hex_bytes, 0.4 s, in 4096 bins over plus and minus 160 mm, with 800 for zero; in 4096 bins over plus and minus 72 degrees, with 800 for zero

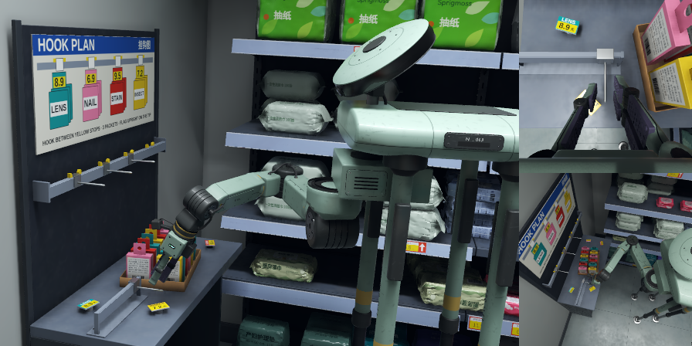R -240 634 1441, -46 88 12, 25 -1 97, 26. Base. Camera 720, 1 23 97, 100 -5 0

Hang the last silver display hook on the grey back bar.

7F67F98818087FC7FCC87800800800
